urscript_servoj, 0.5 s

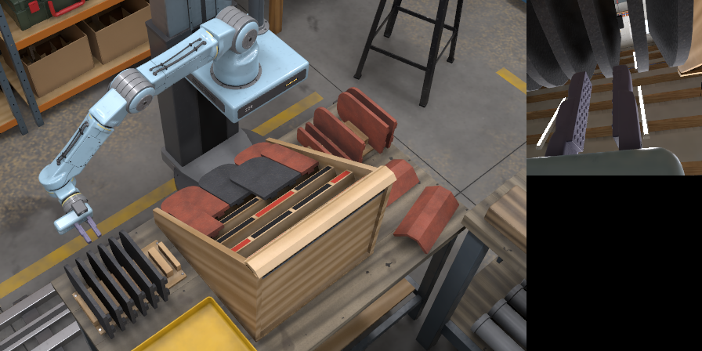R joints 81 78 -12 53 -58 -99 82, 294 -678 101, 97 -2 -26, 2 100 1, 20. Torso joints 504. Base. Camera 1322 -985 1723, -44 39 -81, 64 76 2
servoj([1.4179, 1.3655, -0.2043, 0.9205, -1.0078, -1.7257, 1.4256])
rq_move(185)
set_torso([0.504])
set_base([0.000, 0.000, 0.0000])

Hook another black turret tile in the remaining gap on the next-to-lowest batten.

servoj([1.3506, 1.4195, -0.2027, 0.8336, -0.9996, -1.6450, 1.4358])
